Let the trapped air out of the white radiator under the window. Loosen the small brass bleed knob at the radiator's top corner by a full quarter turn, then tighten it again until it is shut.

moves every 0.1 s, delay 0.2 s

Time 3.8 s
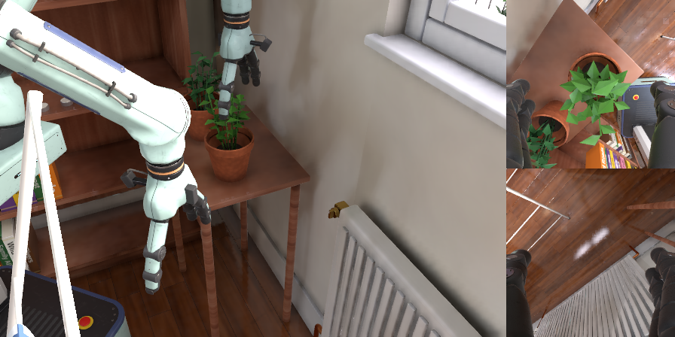C537 R467656399500600500535500594152t500408677i515590678m485590678e393537386 L492636509500600500465500406152t500592677i515409678m485409678e414525519

hold
R500501500 L500499500
R500503500e500503500 Le499502500
R500506500e500507500 Le497505500
R500510500e500510500 Le496507500
R500512500e500513500 Le495509500
R500515500e500515500 Le494511499
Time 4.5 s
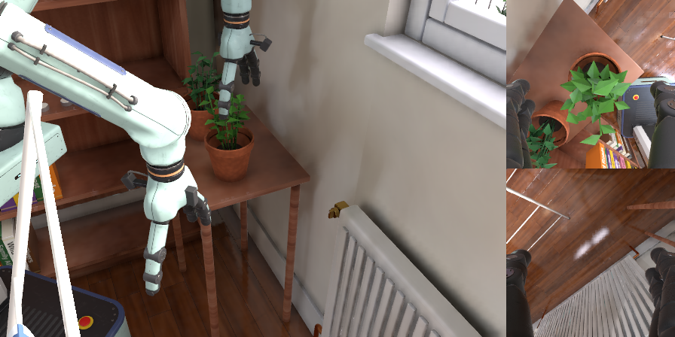C537 R467657399500600500535500594152t500408677i515590678m485590678e393540386 L492636510500600500465500406152t500592677i515409678m485409678e413526519

R500517500e499518500 Le494513499
R500519500e499519500 Le493515499
R499520500e499521500 Le493516500
R499522500e500521500 L500499500e493517499
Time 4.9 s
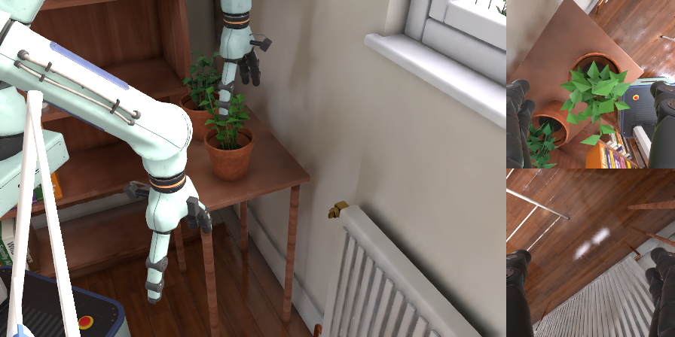C537 R467664399500600500535500594152t500408677i515590678m485590678e393547386 L492636510500600500465500406152t500592677i515409678m485409678e411532518

R500522500e500522500 Le494517499
R500522500e500522500 Le494518499
R500521500e500522500 Le495518499
R500520500e500520500 Le496517499
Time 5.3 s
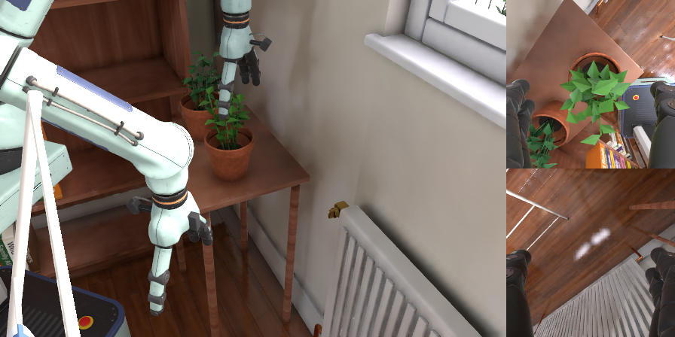C537 R467673399500600500535500594152t500408677i515590678m485590678e393556386 L492636510500600500465500406152t500592677i515409678m485409678e408539518

R500518500e500518500 Le496516499
R500516500e500516500 Le497514499
R500513500e500514500 L500501500e498513499
R500510500e500510500 Le499510500
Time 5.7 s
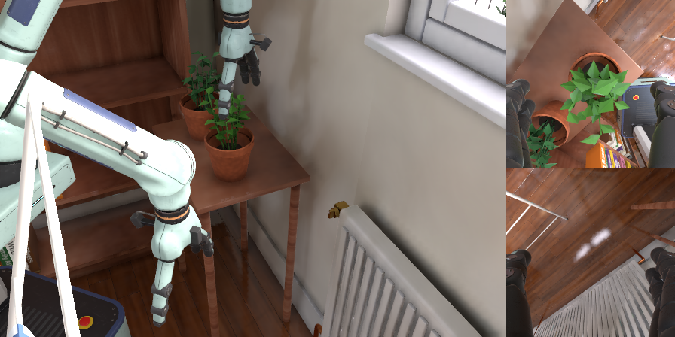C537 R467681399500600500535500594152t500408677i515590678m485590678e393564386 L492636510500600500465500406152t500592677i515409678m485409678e406545518

R500507500e500507500 L500501500
R500504500e500504500
hold
hold
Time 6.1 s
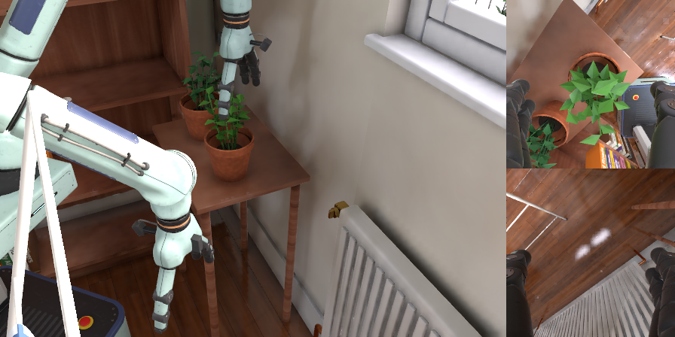C537 R467685399500600500535500594152t500408677i515590678m485590678e393567386 L492636509500600500465500406152t500592677i515409678m485409678e406548518

hold
R503501505500499496500t500503500i500497500m500497500
R508501510500497492500t500507500i500493500m500493500
R513501518500495487500t500509500i500491500m500491500
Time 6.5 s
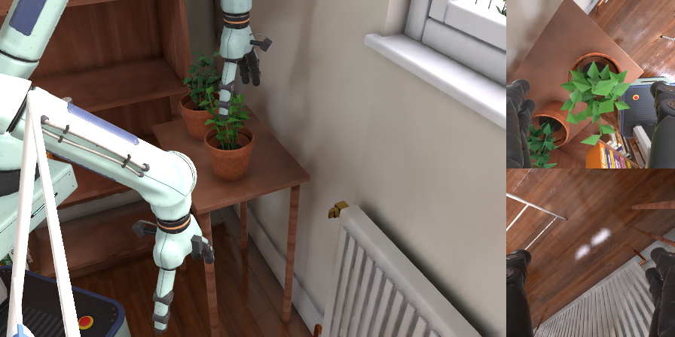C537 R467686400502600500534499594152t500409677i515589678m485589678e393567387 L492636509500600500465500406152t500592677i515409678m485409678e406548518

R517502522500494484500t500510500i500490500m500490500
R519502524500494482500t500509500i500490500m500490500
R520502524500494481500t500508499i500490499m500490499
R520502524500494480500t500506499i500490499m500490499
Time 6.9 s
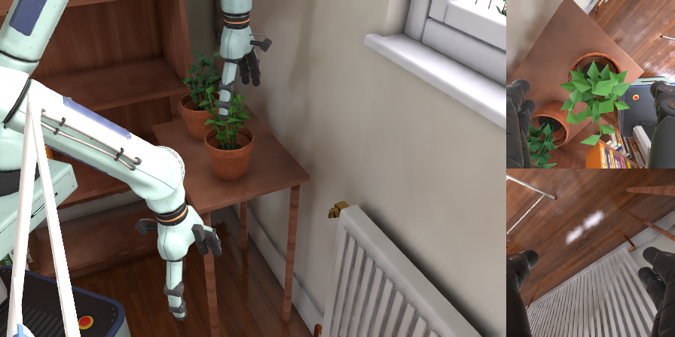C537 R474686408522598501526493596132t500422677i515576679m485576679e390564391 L492636510500600500465500406152t500592677i515409678m485409678e406548518

R520503524500494480500t500506500i500490500m500490500
R521502523500494481500t500507500i500490500m500490500
R521503523500493481500t500508500i500489500m500489500
R522503522500493480500t500508500i500489500m500489500
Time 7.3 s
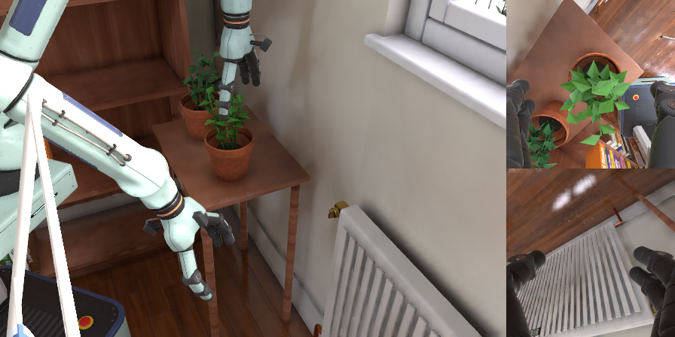C537 R484687418547588504515488598111t500430677i515563678m485563678e389564401 L492636510500600500465500406152t500592677i515409678m485409678e406548518

R522503522500494480500t500508500i500489500m500489500
R523502522500494480500t500508500i500489500m500489500
R523502521500494480500t500509500i500488500m500488500
R524503520500493480500t500509500i500488500m500488500e503530540
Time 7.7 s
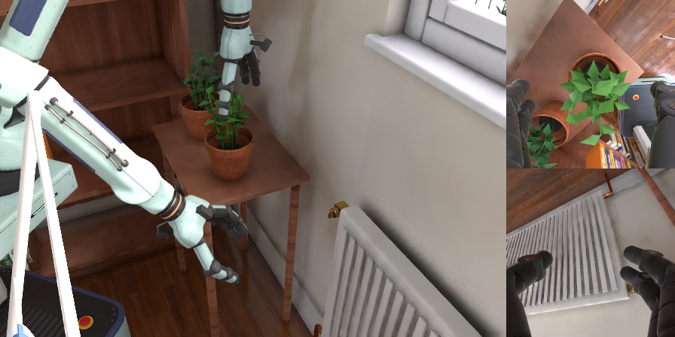C537 R493688427568573509502485599087t500440677i515550678m485550678e388570419 L492636510500600500465500406152t500592677i515409678m485409678e406548518

R525503519500493480500t500509500i500488500m500488500e506534534
R525503518500494480500t500509500i500488500m500488500e507538530
R525503519500494480500t500510500i500489500m500489500
R526503519500494480500t500511500i500495500m500495500
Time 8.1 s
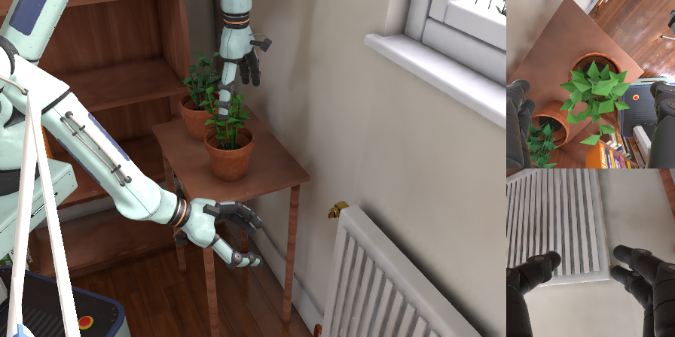C537 R504689436583553516489486598061t500451677i515535678m485535678e390583433 L492636509500600500465500406152t500592677i515409678m485409678e406548518

R528503516500494480500t500511500i500496500m500496500
R528503515500494480500t500511500
R528503515500494480500t500502500
R529503514500494480500t500509498i500491498m500491498
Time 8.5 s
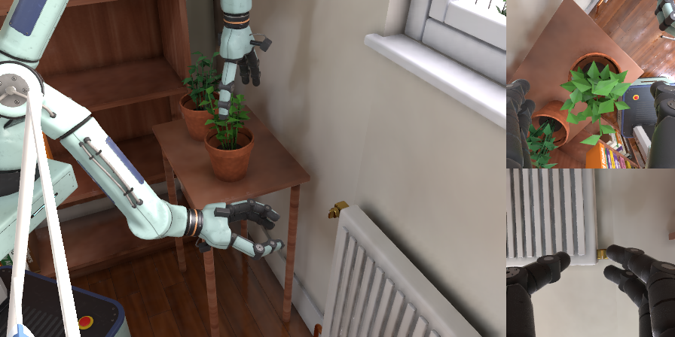C537 R515689443593529524477491597041t500465677i515529678m485529678e395601439 L492636510500600500465500406152t500592677i515409678m485409678e406548518

R529503512500494481500t500503500i500499500m500499500
R523503509500495484500t500502500i500499500m500499500
R517502506500496488500t500501501i500504501m500504501
R509500503500498493500
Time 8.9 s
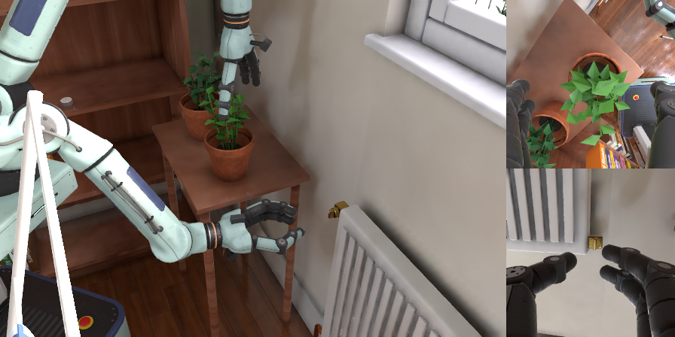C537 R527690449595506532468498595033t500470676i515525678m485525678e402620436 L492636509500600500465500406152t500592677i515409678m485409678e406548518

hold
hold
hold
hold
R509502504t500504500i500496500m500496500
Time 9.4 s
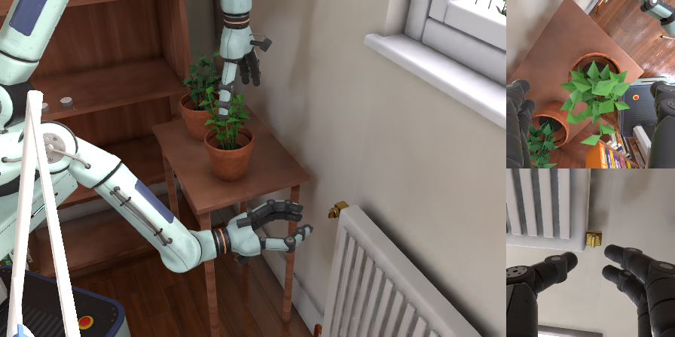C537 R529690450594500534466500594034t500471677i515527678m485527678e403625435 L492636510500600500465500406152t500592677i515409678m485409678e406548518

R518503509t500505500i500495500m500495500
R524504511t500505500i500495500m500495500
R527504511t500503499i500498499m500498499
R527503511500500500500t500509497i500494498m500494498
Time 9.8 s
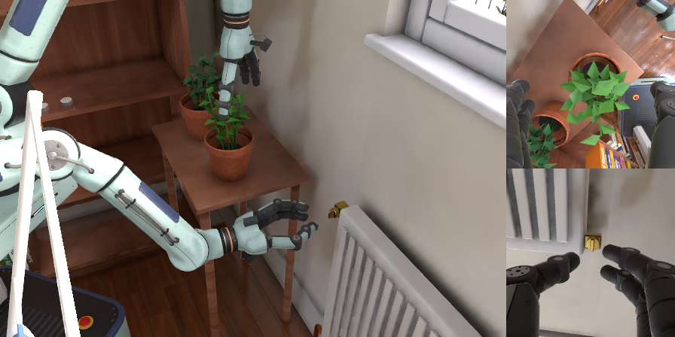C537 R535691453594500534466500594025t500476677i515523678m485523678e404630433 L492636510500600500465500406152t500592677i515409678m485409678e406548518

R524502509t500501500i500499500m500499500
R517500507t500504499i500497500m500497500
R511499504t500497501i500501501m500501501
R506500502
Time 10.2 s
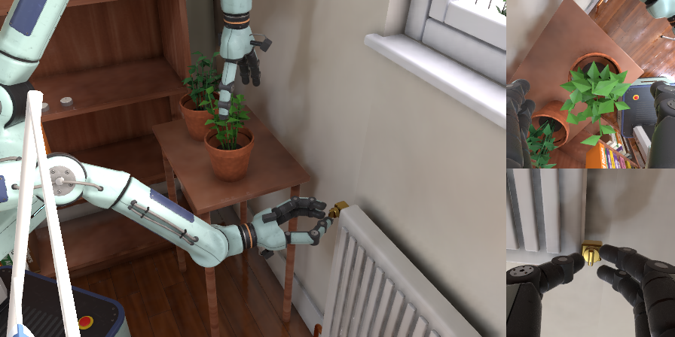C537 R545691457594500534466500594018t500480676i515520677m485520677e406641428 L492636509500600500465500406152t500592677i515409678m485409678e406548518

R504500501
hold
hold
Rt500499501
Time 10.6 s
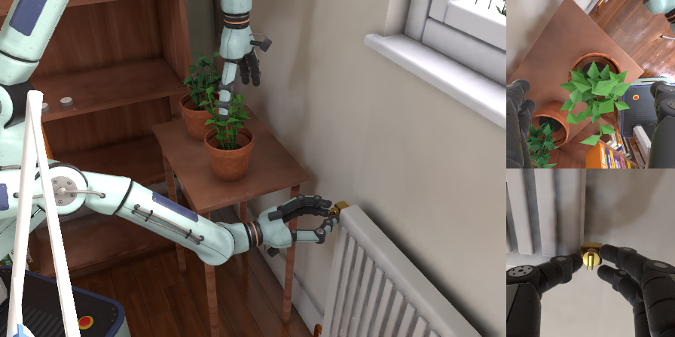C537 R547691457594500534466500594019t500479676i515521678m485521678e406644426 L492636510500600500465500406152t500592677i515409678m485409678e406548518

hold
Rt500498501
Rt500502500i500497500m500497500
R499499500502500501500t500504500i500496500m500496500
R498499500503500501500i500496500m500496500
R499499500503500501500t500504500i500496500m500496500
R500500500506500502500t500504500i500496500m500496500
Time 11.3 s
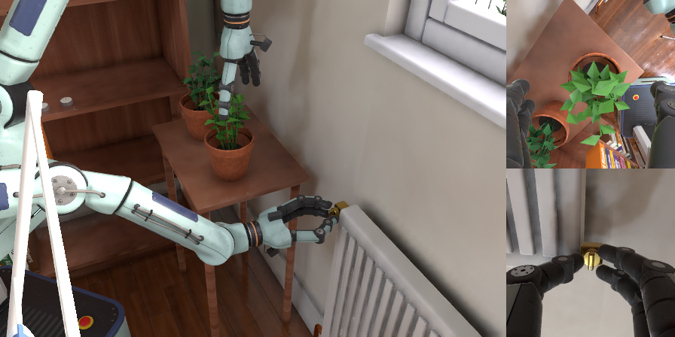C537 R546691457594500533467498594013t500482676i515517678m485517678e406643426 L492636510500600500465500406152t500592677i515409678m485409678e406549518

R500499499512500504500t500504500i500495500m500495500
R500500499522500508500t500504500i500495500m500495500
R500500500533499512500t500499500i500495500m500500499
R500500500541500515500t500503499i500498499m500497499
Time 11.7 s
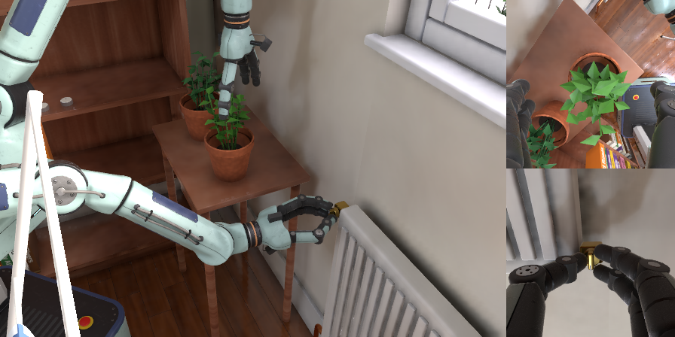C537 R546691457594500533467479592006t500485677i515513678m485514679e407642425 L492636510500600500465500406152t500592677i515409678m485409678e406549518

R500500500546500517500t500511495i500493496m500491496
R501499499549500517500t500518492i500489494m500485494
R500500499550499517500t500519491i500487494m500484494
R500499499546499516500i500486494
